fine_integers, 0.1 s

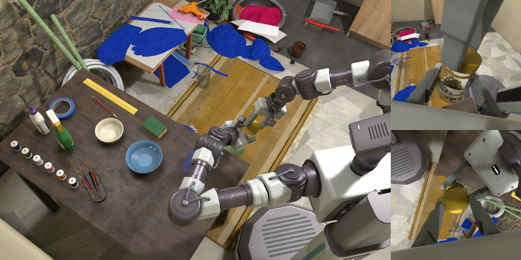R 359 227 193, 1 36 -93, 13 93 35, 52. L 363 236 142, 34 -75 -56, -93 -33 -13, 61. Camera -328 649 1397, 50 -14 -85, -21 -98 4
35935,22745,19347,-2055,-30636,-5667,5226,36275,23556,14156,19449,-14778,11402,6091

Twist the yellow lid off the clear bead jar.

35915,22765,19377,-2073,-30640,-5655,6645,36266,23581,14173,19451,-14780,11407,4839
